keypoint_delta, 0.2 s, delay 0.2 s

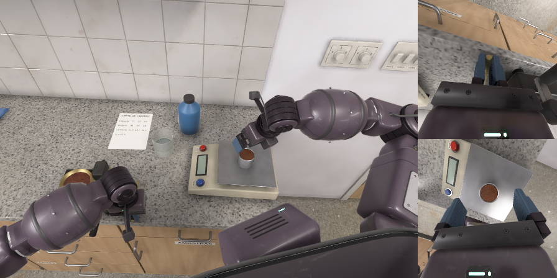R 153 536 482, -19 92 33, 88 1 48, 94. L -197 705 320, 1 100 1, -100 1 -9, 12. Camera 733, 3 74 67, 100 -5 0

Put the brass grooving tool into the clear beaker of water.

R500500500500500500500500500 L502429503502499499492500498
